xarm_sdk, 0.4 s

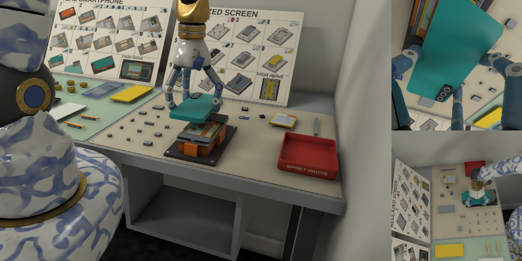R 431 -55 75, 0 0 -100, -20 98 0, 85, tips 0 -64 146, 36 24 146, -37 24 146. Base. Camera -152 -419 324, 78 46 -42, 52 -85 3
arm.set_servo_cartesian([431.0, -55.0, 74.6, 179.9, -0.2, -168.7])
arm.set_gripper_position(506)
arm.move_thumb(0.0, -63.8, 145.8)
arm.move_index(35.7, 24.0, 146.1)
arm.move_middle(-37.4, 23.7, 146.2)
base.move(0.0, 0.0, 0.0)

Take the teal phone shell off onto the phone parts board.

arm.set_servo_cartesian([497.1, 30.6, 59.1, 179.7, -0.1, -168.7])
arm.set_gripper_position(413)
arm.move_thumb(0.0, -32.4, 144.0)
arm.move_index(22.6, 0.2, 140.1)
arm.move_middle(-26.2, 3.0, 141.2)
base.move(0.1, 0.0, 0.0)
